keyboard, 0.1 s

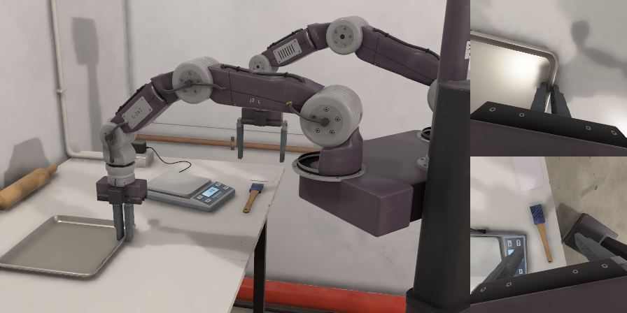R 78 499 1490, -1 100 0, 98 1 -21, 110. L -268 615 1215, 0 100 0, 98 0 -21, 12. Camera 632, 0 32 95, 100 -1 0

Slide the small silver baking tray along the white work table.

R> d1 r2 L> x12
